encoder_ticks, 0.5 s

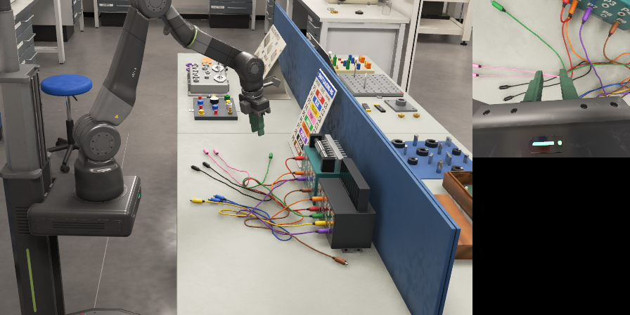R joints -27 30 87 1 51 -5, 548 177 1052, 17 10 -98, 52 -85 0, 27. Torso joints 507. Base. Camera 420 -1662 1786, 3 91 -41, 100 -2 3
1744,2395,3038,2063,2631,1986,27,507,0,0,2048

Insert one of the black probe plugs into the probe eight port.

1648,2391,3140,2168,2577,1477,27,507,0,0,2048
